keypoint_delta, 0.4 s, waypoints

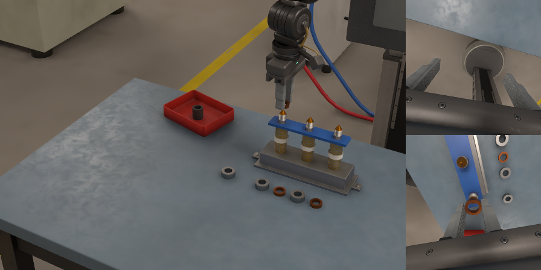R 184 816 1372, 0 100 0, -53 0 -85, 28. L 641 734 1356, 0 100 0, -89 0 46, 110. Base. Camera 1851, 0 55 83, 100 1 0

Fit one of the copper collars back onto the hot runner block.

R500504500497500494505500507 L500500500 B500500500
